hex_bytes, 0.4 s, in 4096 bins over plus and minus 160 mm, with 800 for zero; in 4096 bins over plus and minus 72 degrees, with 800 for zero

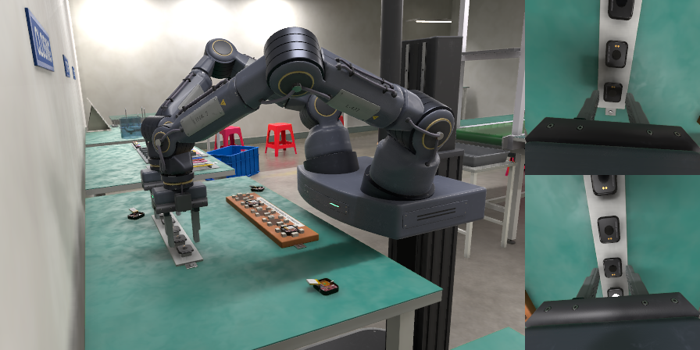R -270 345 1026, 0 100 0, -92 0 -39, 45. L -190 345 838, 0 100 0, 92 0 39, 45. Base. Camera 388, -1 24 97, 100 4 0

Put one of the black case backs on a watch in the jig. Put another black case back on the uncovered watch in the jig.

7F680488280080080097180680087E80080080096D800800800
